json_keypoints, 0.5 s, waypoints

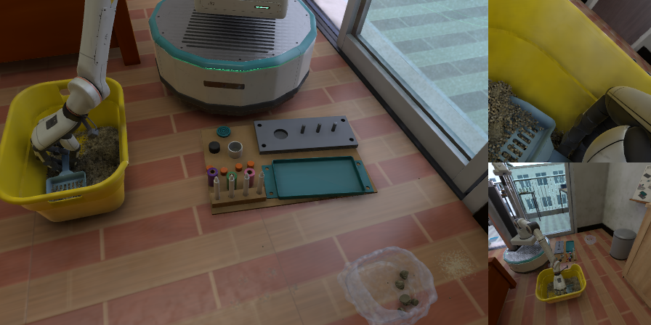R 612 -469 58, -1 -9 -100, 45 -89 7, 16, tips 21 46 177, 31 84 180, 6 82 179, -15 59 157, -32 63 143. Base. Camera 1213 119 895, -62 -2 -78, -9 100 4
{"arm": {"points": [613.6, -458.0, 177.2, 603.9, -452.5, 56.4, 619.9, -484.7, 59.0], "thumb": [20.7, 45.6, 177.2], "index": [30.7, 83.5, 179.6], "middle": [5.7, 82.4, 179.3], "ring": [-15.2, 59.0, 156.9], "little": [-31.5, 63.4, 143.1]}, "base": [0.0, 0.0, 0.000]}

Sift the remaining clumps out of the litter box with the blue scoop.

{"arm": {"points": [598.6, -461.5, 175.8, 607.6, -461.7, 55.6, 617.1, -480.7, 58.3], "thumb": [23.7, 70.1, 169.2], "index": [29.2, 70.5, 176.0], "middle": [6.5, 70.4, 173.5], "ring": [-15.3, 59.2, 157.0], "little": [-31.8, 63.4, 143.1]}, "base": [0.1, -0.1, 0.000]}
